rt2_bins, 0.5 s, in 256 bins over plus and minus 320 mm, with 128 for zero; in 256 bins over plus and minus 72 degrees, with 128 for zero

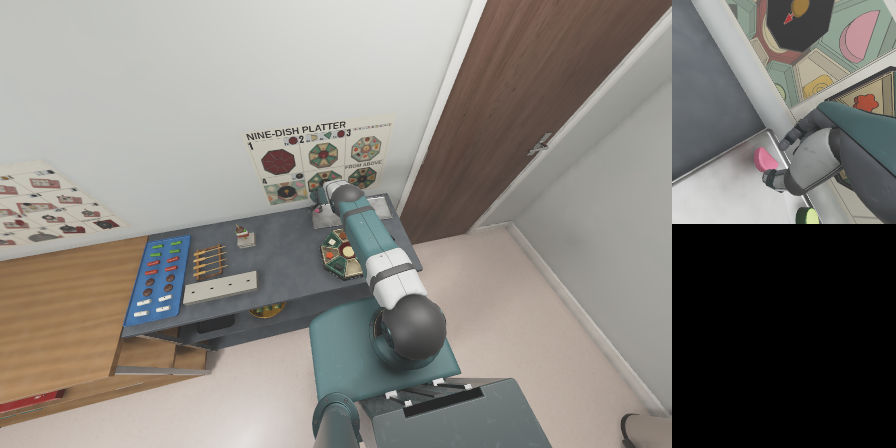R 762 99 47, 4 -13 -99, 95 31 0, 19, tips 15 23 124, 15 70 125, 7 43 74. Base. Camera 10 159 985, 55 -11 -83, -20 -98 0

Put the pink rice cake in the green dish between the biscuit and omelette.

0 129 128 121 130 128 125 205 128 128 128 128 128 128 128 128 128 128 128 128
